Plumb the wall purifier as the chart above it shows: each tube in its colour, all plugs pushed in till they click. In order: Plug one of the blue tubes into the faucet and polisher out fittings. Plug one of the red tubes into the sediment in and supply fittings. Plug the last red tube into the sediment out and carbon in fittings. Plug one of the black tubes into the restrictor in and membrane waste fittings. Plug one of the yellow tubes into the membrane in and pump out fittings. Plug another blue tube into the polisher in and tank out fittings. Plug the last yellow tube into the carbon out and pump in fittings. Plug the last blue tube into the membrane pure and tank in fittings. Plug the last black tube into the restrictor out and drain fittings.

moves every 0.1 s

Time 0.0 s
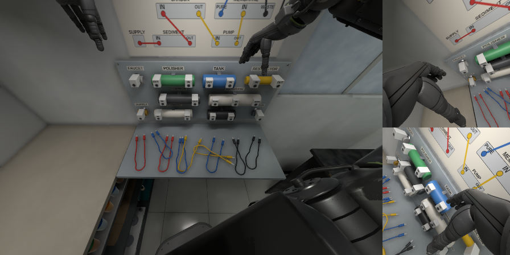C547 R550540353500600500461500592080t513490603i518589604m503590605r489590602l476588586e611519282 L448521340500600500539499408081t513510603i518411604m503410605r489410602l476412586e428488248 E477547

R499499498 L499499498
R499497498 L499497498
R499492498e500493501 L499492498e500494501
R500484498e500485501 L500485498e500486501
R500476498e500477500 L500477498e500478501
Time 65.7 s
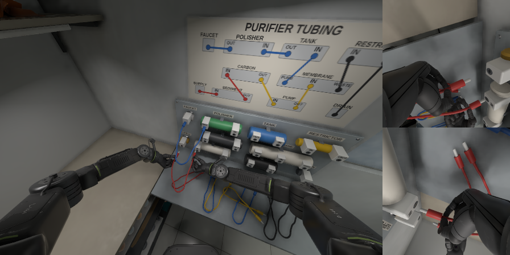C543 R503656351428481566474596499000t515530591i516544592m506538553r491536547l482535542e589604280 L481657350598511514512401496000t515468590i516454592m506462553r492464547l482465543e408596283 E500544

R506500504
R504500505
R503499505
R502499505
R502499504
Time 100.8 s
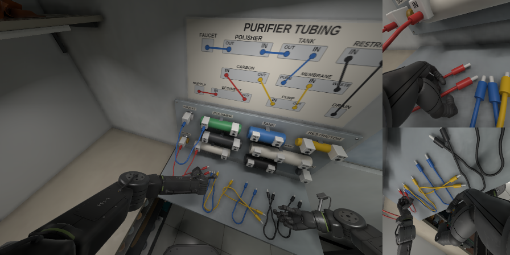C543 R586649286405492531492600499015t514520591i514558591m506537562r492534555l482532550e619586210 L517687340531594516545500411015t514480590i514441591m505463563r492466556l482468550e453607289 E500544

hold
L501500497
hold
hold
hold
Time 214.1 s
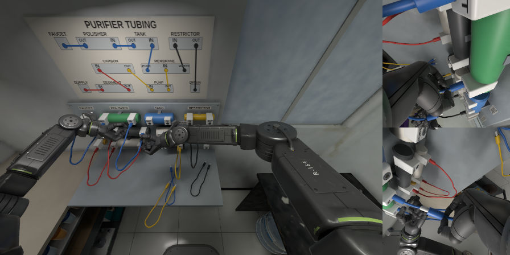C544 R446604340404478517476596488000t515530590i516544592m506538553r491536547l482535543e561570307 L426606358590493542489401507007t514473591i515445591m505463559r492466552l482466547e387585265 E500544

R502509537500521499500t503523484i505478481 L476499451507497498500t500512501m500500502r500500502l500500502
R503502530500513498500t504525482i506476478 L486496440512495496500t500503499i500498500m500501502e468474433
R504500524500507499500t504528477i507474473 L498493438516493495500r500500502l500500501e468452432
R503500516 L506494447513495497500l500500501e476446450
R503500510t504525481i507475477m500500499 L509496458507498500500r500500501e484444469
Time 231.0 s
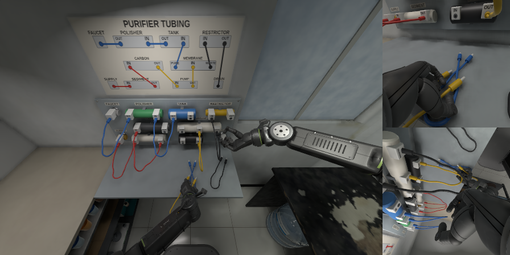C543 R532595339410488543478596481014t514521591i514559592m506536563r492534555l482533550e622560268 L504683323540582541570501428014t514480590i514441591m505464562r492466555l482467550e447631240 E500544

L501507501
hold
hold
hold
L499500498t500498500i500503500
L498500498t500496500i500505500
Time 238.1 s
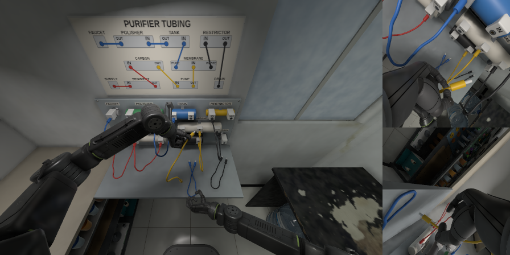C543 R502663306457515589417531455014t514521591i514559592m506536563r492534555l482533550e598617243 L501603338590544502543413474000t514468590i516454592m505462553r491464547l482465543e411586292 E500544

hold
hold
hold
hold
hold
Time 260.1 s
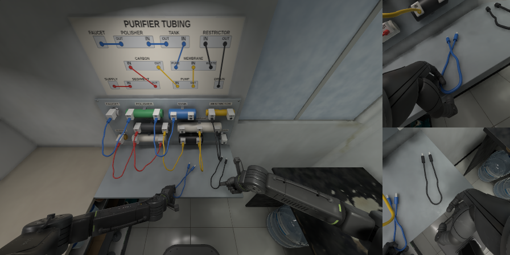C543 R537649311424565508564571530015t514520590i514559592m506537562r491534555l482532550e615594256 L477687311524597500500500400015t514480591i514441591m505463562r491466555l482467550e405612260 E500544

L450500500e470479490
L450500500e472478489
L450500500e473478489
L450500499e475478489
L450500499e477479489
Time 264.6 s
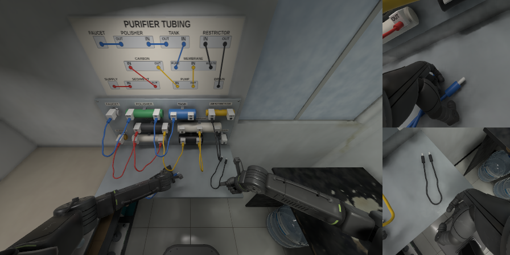C543 R537649311424565508564571530015t514520590i514559592m506537562r491534555l482532550e615594256 L473687340523597508534500406028t513489591i513433592m505463563r491466555l482467550e417613272 E500544

L499500492
L501499488
L501499486e495500497
L501499488
hold
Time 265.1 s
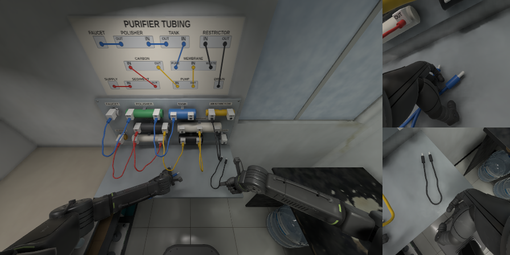C543 R537649311424565508564571530015t514520590i514559592m506537562r491534555l482532550e615594256 L473687336522597508534500406028t513489591i513433592m505463563r491466555l482467550e415613270 E500544

hold
L500500498
hold
hold
Lt500495500i500505500
L499499499
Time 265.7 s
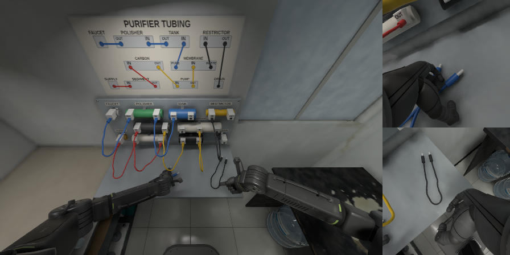C543 R537649311424565508564571530015t514520590i514559592m506537562r491534555l482532550e615594256 L473687335523597508534500406027t513488591i513434592m505463563r491466555l482467550e415613270 E500544

Li501505500
Lt501497500i501505500
L499500499i501505500
Li500505500
Lt500498500i500505500
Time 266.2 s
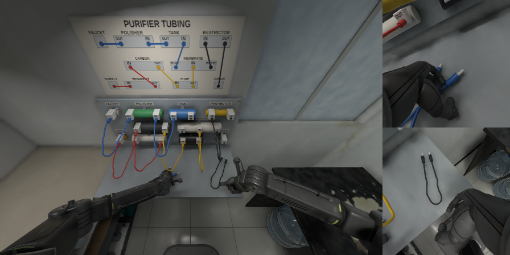C543 R537649311424565508564571530015t514520590i514559592m506537562r491534555l482532550e615594256 L473687335523597508534500406017t514483591i514442592m505463563r491466555l482467550e415613270 E500544

Lt500496500i500505500
Lt500496500i500505500
Lt501496500i501505500
Lt501496500i501505500
Lt501496500i501505500
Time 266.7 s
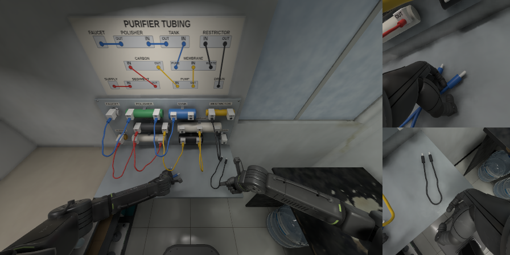C543 R537649311424565508564571530015t514520590i514559592m506537562r491534555l482532550e615594256 L473687335523597508534500406008t515477591i515449592m506463563r491466555l482467550e415613270 E500544

Lt500496500i501505500
Lt499496500i500505500
Lt499496499i500505499
R499500499499501500500 L500497499i501505499
R499500499494505504500 L502487497t500496500i501505499
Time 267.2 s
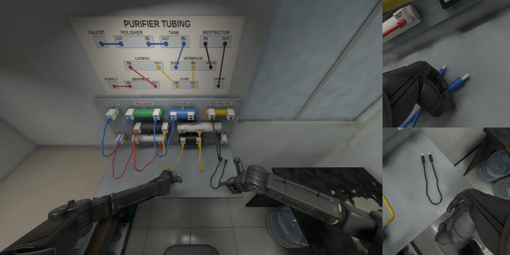C543 R537649311424565508564571530015t514520590i514559592m506537562r491534555l482532550e615594256 L473687335523597508534500406000t514472591i516456592m506463563r491466555l482467550e415613270 E500544

R499501499488510509500 L505475494501500498500t500495500
R499502498482514514500 L516470481501498492500t500494500i500505498
R498503496478517517500 L526470468501497485500t501492496i501508495m500500499
R497503496477519519500 L534469460500495480500t503481487i505518484m500500497r500500498l500500498e490504481
R497503495476520519500 L537465459498494478500t505472477i507525473
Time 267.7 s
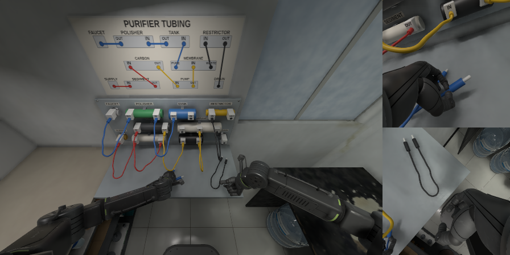C543 R536649310417554509555584504015t514520590i514559592m506537562r491534555l482532550e615595255 L479678329532594510536497407000t515471592i517456593m506463562r491466555l482467550e411613265 E500544

R496502495476521519500 L536458465494493477500t505470474i506526470m500500497r500500497
R495502494476521519500 L533451472491493477500t505471475m500500497l501500498
R494502493476521519500 L529444482487493478500t505472476i507527471r500500498e497496504
R493502493476522519500 L525440490484493479500t505473477i507528472m500500497r500500498l501500498e499493513
R492502492476522519500 L521436499481493481500r500500498l500500498e501489522
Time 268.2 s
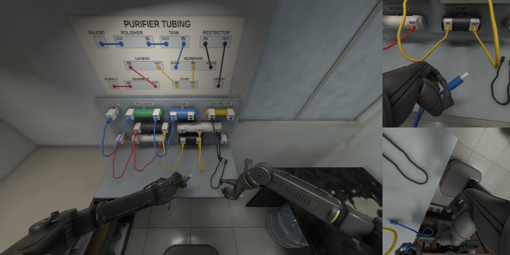C543 R534650308408533522522588458015t514520590i514559592m506537562r491534555l482532550e615596253 L495656317561579504542472414000t514468590i516454592m506463557r492467552l483467547e409613264 E500544

R491502492477522518500 L517434505479494482500m500500497r500500498e501482531
R490501491477522518500 L513434511476494484500r500500498l500500498e498469543
R489501490477522518500 L509434516475495485500m500500498r500499498e495456550
R487501489477523517500 L506434520473496487500m500499498l500499498e494446552
R485500488477523517500 L504434523472496487500r500499499e494440549
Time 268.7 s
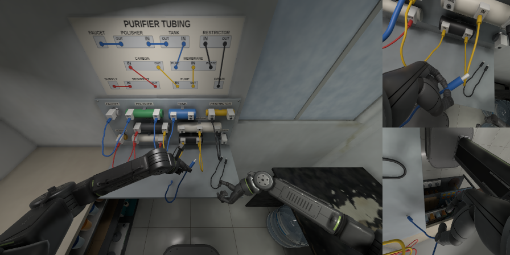C543 R530650306411521540487572432015t514520590i514559592m506537562r491534555l482532550e614600247 L501632320576564489540441430000t514468590i516454592m506463554r492466549l482467544e408600280 E500544

R483500487476524517500 L502435525471496488500r500499499e497438544
R482500487476524516500 L500435527470496488500l500499499e498438537
R480500486477524516500 L498435530470496488500r500499499e503440532
R478499486477524515500e494509483 L497437531470497489500e507443527
R475499486477525515500e498503492 L497444528473497490500r500499499e510451522
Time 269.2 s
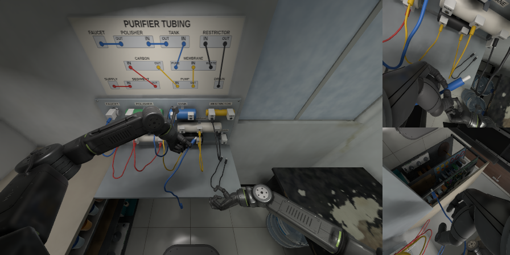C543 R523651301426519564445536425015t514520590i514559592m506537562r491534555l482532550e612604239 L502603331587540470529410467000t514468590i516454592m506462553r492465547l482465542e408576295 E500544

R472499486477525514500e501499502 L497453523477498491500e510460517
R469499485477525513500e499500507 L498469514485499494500e508474510
R467500484476526512500e494506506
R463500483476526511500e488513505
R458501483476526510500 L499498499
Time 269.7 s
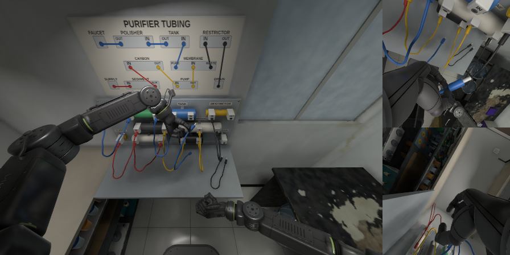C543 R512651297445530578419503442015t514520590i514559592m506537562r491534555l482532550e611606240 L501591337590526465523403487000t514468590i516454592m506462553r492464547l482465542e410565299 E500544

R451501483475526509500
R449502484476525507500e460535494
R462501488483518504500e467527494
R479501492e480515495
Re493505499
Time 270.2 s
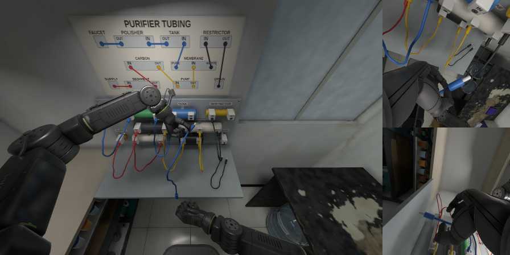C543 R495652291469551580405480475015t514520590i514559592m506537562r491534555l482532550e599617238 L501591337590526465522403487000t514468590i516454592m506462553r492464547l482465542e411565299 E500544

hold
hold
hold
hold
hold
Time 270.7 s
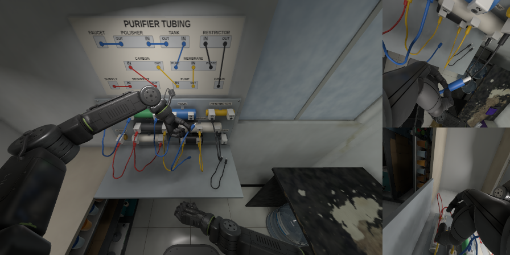C543 R494652291469551580405480476015t514520590i514559592m506537562r491534555l482532550e598617238 L501591337590526465523403487000t514468590i516454592m506462553r492464547l482465542e411565299 E500544

L500499499
hold
hold
R498500499499501501500
R486501497495505501500e484511494
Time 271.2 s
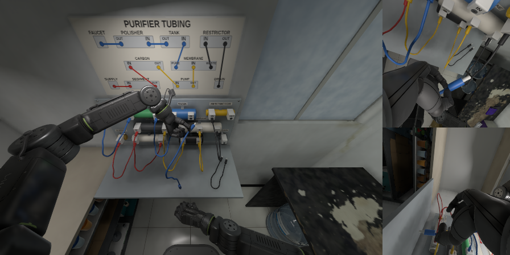C543 R494652291469551580405480476015t514520590i514559592m506537562r491534555l482532550e598617238 L501591337590526465523403487000t514468590i516454592m506462553r492464547l482465542e411565299 E500544

R475502495491509501500e471519490
R476501495492508501500e472517491
R485500496
R494500497498502500500
hold
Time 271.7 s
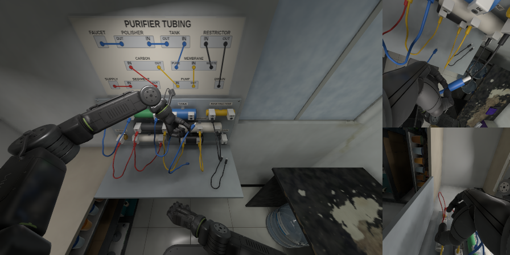C543 R488653290475557578404477486015t514520590i514559592m506537562r491534555l482532550e590622235 L501591337590526465522403487000t514468590i516454592m506462553r492464547l482465542e411565300 E500544

hold
hold
hold
hold
hold
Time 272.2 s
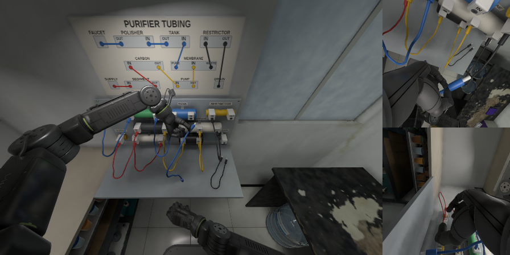C543 R487653290475558578404477486015t514520590i514559592m506537562r491534555l482532550e590622235 L501591337590526465522403487000t514468590i516454592m506462553r492464547l482465542e411565299 E500544

hold
hold
hold
hold
hold
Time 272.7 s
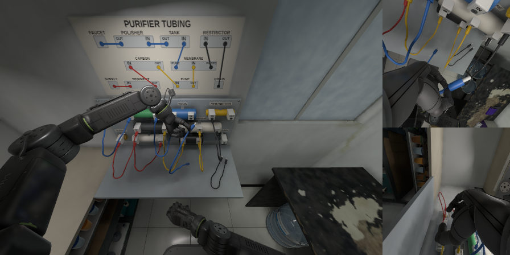C543 R487653290475558578404477486015t514520590i514559592m506537562r491534555l482532550e590622235 L501591337590526465522403487000t514468590i516454592m506462553r492464547l482465542e411565299 E500544

hold
hold
hold
hold
hold
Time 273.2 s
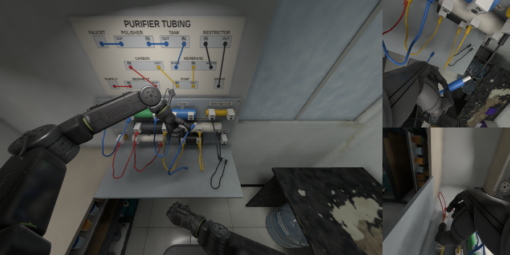C543 R487653290475558578404477486015t514520590i514559592m506537562r491534555l482532550e590622235 L501591337590526465522403487000t514468590i516454592m506462553r492464547l482465542e411565299 E500544

hold
hold
hold
hold
hold
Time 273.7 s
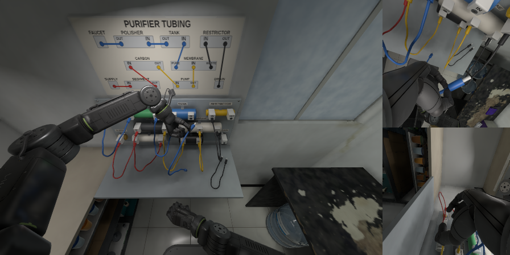C543 R487653290475558578404477486015t514520590i514559592m506537562r491534555l482532550e590622235 L501591337590526465522403487000t514468590i516454592m506462553r492464547l482465542e411565299 E500544

hold
hold
hold
hold
hold
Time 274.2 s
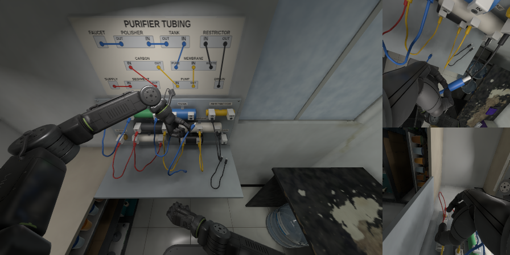C543 R487653290475558578404477486015t514520590i514559592m506537562r491534555l482532550e590622235 L501591337590526465522403487000t514468590i516454592m506462553r492464547l482465542e411565299 E500544

hold
hold
hold
hold
hold
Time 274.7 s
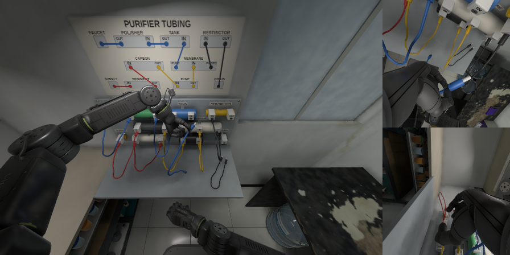C543 R487653290475558578404477486015t514520590i514559592m506537562r491534555l482532550e590622235 L501591337590526465522403487000t514468590i516454592m506462553r492464547l482465542e411565299 E500544

hold
hold
R502499510505497497500
R505498522511495493500
R507497535518492489500
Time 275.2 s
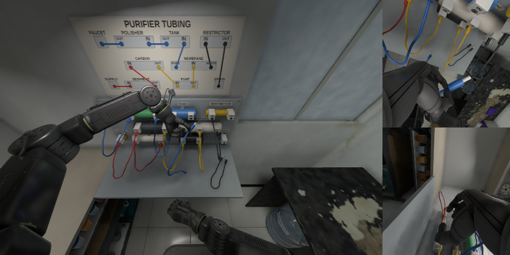C543 R488653294475553581403483482015t514520590i514559592m506537562r491534555l482532550e590622238 L501591338590526465523403487000t514468590i516454592m506462553r492464547l482465542e411565300 E500544

R508497542522491486500
R508497545524490484500
R508497546525490484500
R509497547525490484500
R509497546524490484500
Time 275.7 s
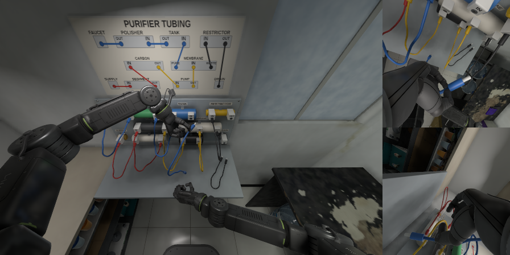C543 R491651311473532591406509468015t514520590i514559592m506537562r491534555l482532550e592617254 L501591337590526465523403487000t514468590i516454592m506462553r492464547l482465542e411565299 E500544

R508497540521491486500
R506499534517493489500
R503504526511496493500
R500509522
R498509518
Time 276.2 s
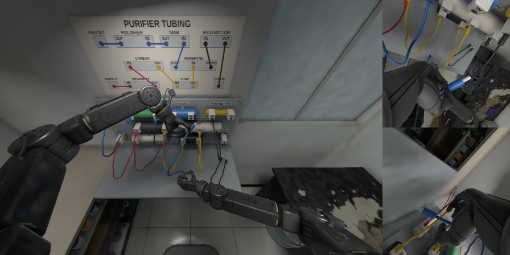C543 R493652326468515593412530464015t514520590i514559592m506537562r491534555l482532550e591614264 L501591337590526465523403487000t514468590i516454592m506462553r492464547l482465542e411565299 E500544

R497507515
R496503513
R496501511
R497500507
R498500503
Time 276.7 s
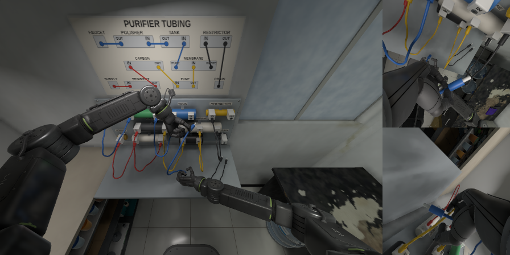C543 R491653331468515593412531464015t514520590i514559592m506537562r491534555l482532550e588614267 L501591337590526465523403487000t514468590i516454592m506462553r492464547l482465542e411565299 E500544

hold
hold
hold
hold
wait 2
R501499499
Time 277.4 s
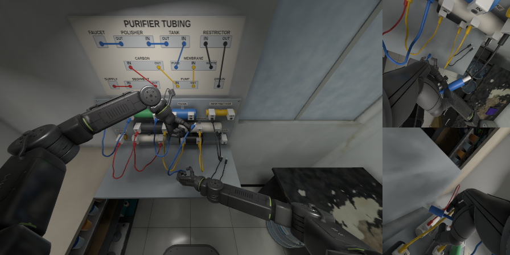C543 R491653332468515593412531464015t514520590i514559592m506537562r491534555l482532550e588614267 L501591337590526465522403487000t514468590i516454592m506462553r492464547l482465542e411565299 E500544

hold
hold
hold
R500500499t500502500i500497500
R500501499t500505500i500495500
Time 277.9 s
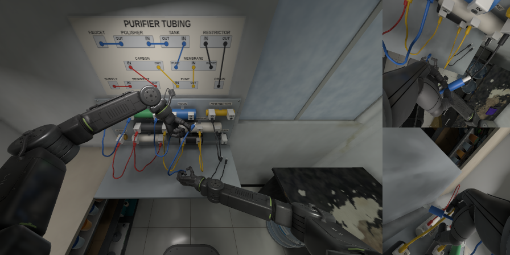C543 R491653332468515593412531464014t514520590i514558592m506537562r491534555l482532550e588614267 L501591337590526465522403487000t514468590i516454592m506462553r492464547l482465542e411565299 E500544

Ri500495500
Ri501495500
R501500499i501495500
Rt501502500i501495500
Rt500502500i500495500
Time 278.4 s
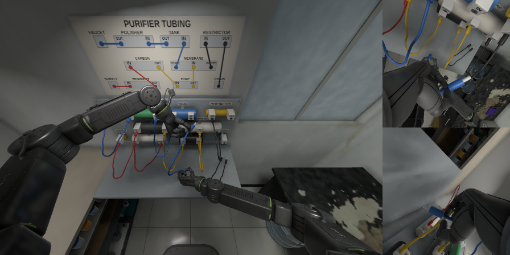C543 R491654332468515593412531464005t514525591i515550592m506537562r491534555l482532550e588614267 L501591337590526465522403487000t514468590i516454592m506462553r492464547l482465542e411565299 E500544

Rt500503500i500495500
Rt500503500i500495500
R499498497501499500500t500504500i501495500 L499500500500498500500
R494489488506496503500t500504500i501495499 L493503505500492500500e492494496
R488478476511492507500t500505499i501495498 L485506511500483500500e483490491
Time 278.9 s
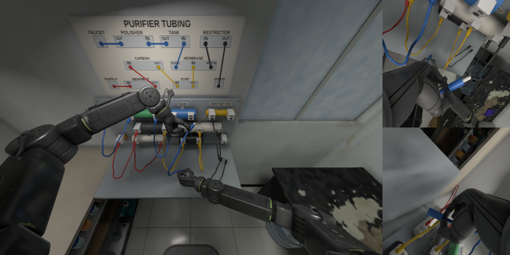C543 R490652330465512593412530463000t515529592i516544593m506537562r491534555l482532550e588615266 L500591338591526469523403488000t514468590i516454592m506462553r492464547l482465542e410565298 E500544

R482468464518489511500t500506499i501494497 L477509518500475501500
R479462456522486513500t501507496i501493495 L473511521500470501500
R480461453526483512500t503518488i504483486m500500498r500500498l500501499 L471512524500467501500
R482462455529481509500t505527478i507476475m500500497l501500498 L471512525500467500500
R486466461530480505500t506529475i508474472r500500497l501500498 L475511523500470500500
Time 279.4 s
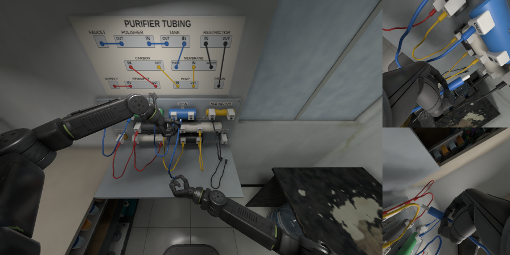C543 R482636313446477581417531454000t515530591i516544592m506537560r491534554l482533548e585623248 L490596350596527509527404499000t514468590i516454592m506462553r492464547l482465542e401563293 E500544

R488470469530479500500m500500497l501500498 L480509518500475500500
R493477482529480494500r500500498l501500498 L488505511500484500500
R497483494528481487500t505528476m500500497r500500498l500500498
R502489508525483481500r500500498l500500498
R506494520524485477500t505526478i507474475m500500497r500500498l500500498
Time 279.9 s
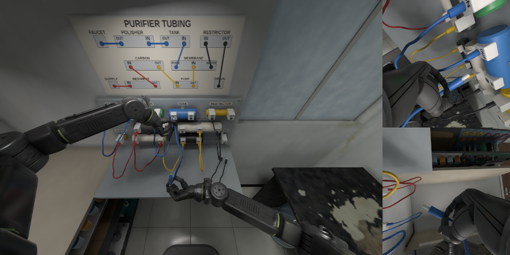C543 R479628307425460553434557450000t515532590i516546592m506537556r492534551l482533546e589619255 L485598354593526527526404504000t514468590i516454592m506462553r492464547l482465542e398563291 E500544

R509498532521488473500i507473475r500500498
R510501541520491471500t506527476i508473473m500500498r500501498l500501498
R510502549519494469500t505527476m500500498r500501498e503445565
R510503554518495468500m500501498e494447558
R510503559517496467500r500501499l500501499
